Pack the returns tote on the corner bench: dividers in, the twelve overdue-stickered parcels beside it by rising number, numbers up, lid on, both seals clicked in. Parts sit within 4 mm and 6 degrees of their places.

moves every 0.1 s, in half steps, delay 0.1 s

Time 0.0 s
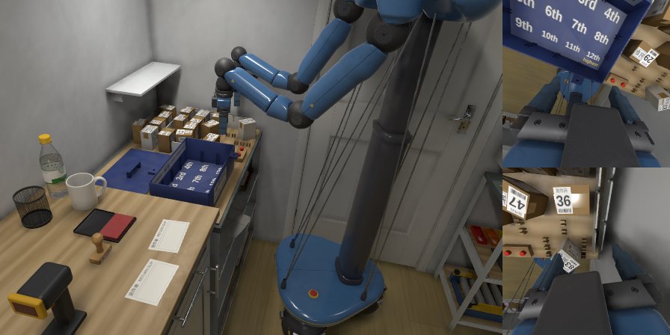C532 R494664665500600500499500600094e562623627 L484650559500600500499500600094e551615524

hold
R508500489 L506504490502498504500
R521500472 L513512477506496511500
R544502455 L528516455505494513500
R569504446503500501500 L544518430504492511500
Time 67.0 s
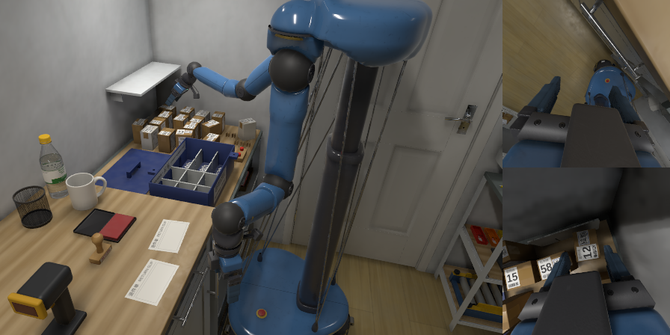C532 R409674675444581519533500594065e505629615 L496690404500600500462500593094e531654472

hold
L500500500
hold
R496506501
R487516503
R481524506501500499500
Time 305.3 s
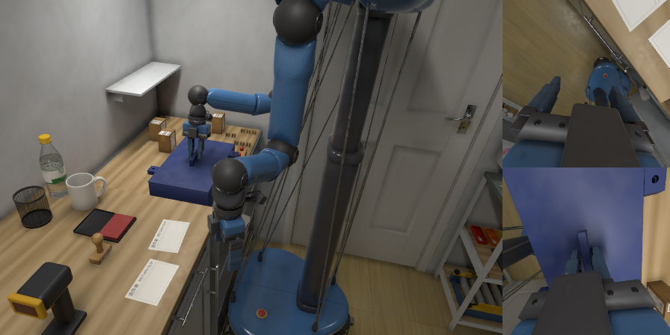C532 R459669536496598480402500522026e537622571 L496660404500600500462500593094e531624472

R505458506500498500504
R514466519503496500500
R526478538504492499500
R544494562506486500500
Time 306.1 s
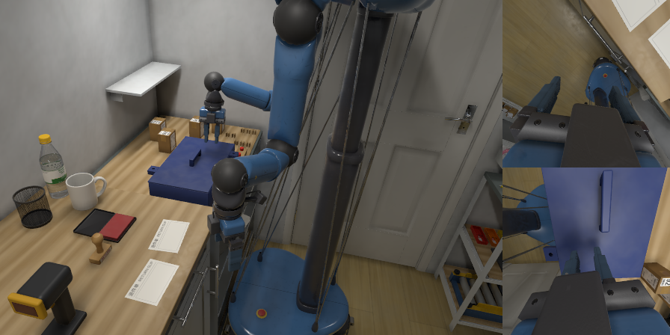C532 R474664557497599486400498505030e550624576 L496660404500600500462500593094e531624472

R569526596513468502500
R569528593514470501500
R566532589513474499500
R556540576510478499500
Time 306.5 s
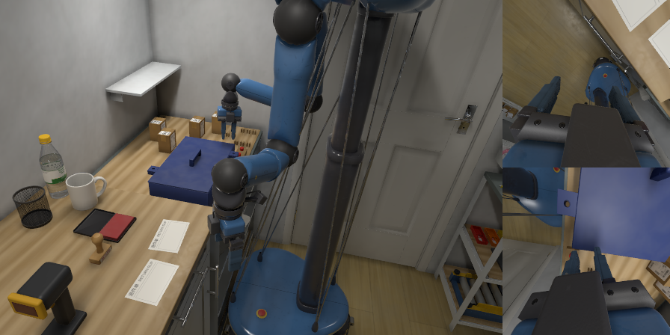C532 R491671580498600495402498480030e571622575 L496660404500600500462500593094e531624472

R547550562509482498500
R536554543506488498500
R524550530504492499500
R513538518
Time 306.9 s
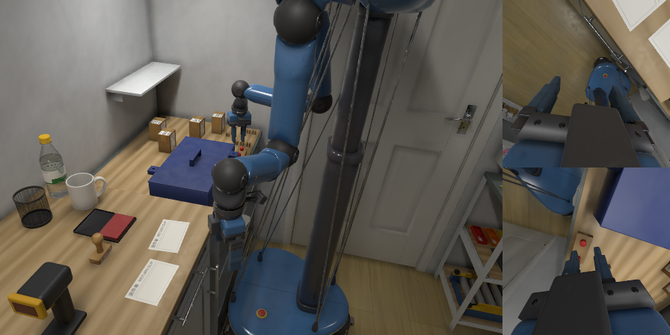C532 R499682590500600499404500470030e577621571 L496660404500600500462500593094e531624472

R508526509
R503514503
hold
hold
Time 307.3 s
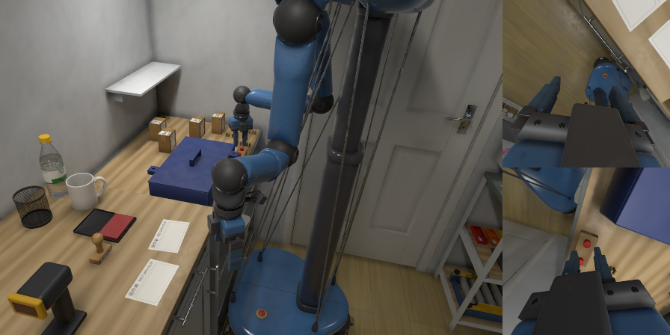C532 R500686591500600500405500470030e577621570 L496660404500600500462500593094e531624472

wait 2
R499514501
R497530500
R497536500
R497536500
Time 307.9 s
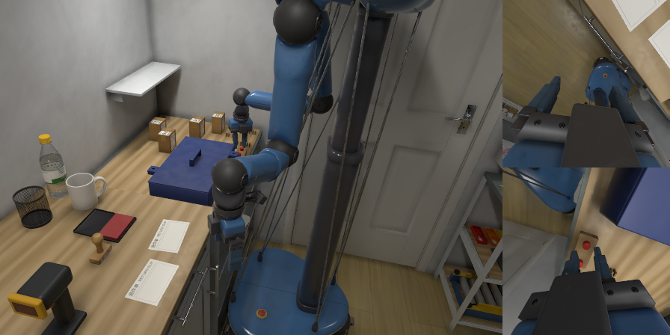C532 R500689591500600500405500470030e576621571 L496660404500600500462500593094e531624472

R500530500
R501524499
R500518500
R500514500500500500470
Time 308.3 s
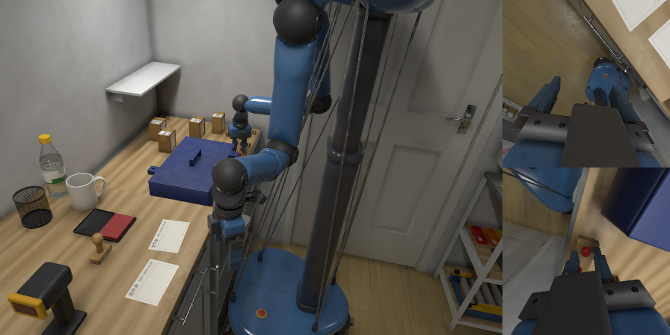C532 R499696591500600500405500470030e575621571 L496660404500600500462500593094e531624472

R500508500
R500504500
R500502500
hold
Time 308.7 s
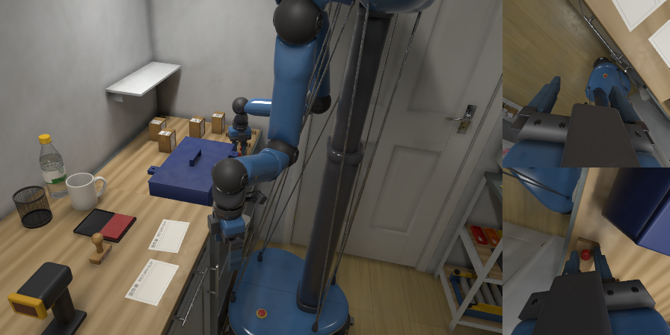C532 R499698591500600500405500470026e575621571 L496660404500600500462500593094e531624472

hold
hold
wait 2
R500482500
R500464500
